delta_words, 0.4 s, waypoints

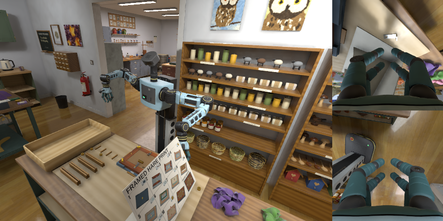R -546 574 1414, 0 100 0, -91 0 41, 12, tips 18 -14 131, 19 14 131, -19 14 131, -19 -14 131. L 125 696 739, 4 91 -41, 99 0 10, 14, tips 18 15 131, 19 -15 131, -19 -15 131, -19 15 131. Base. Camera 787, 2 42 91, 100 -4 0

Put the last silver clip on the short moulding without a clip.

R right 0 close 1i500500500m500500500r500500500 L right 22 down 10 near 6 ccw 5 tipright 1t500501500i500500500m500500500r500500500 B500500500
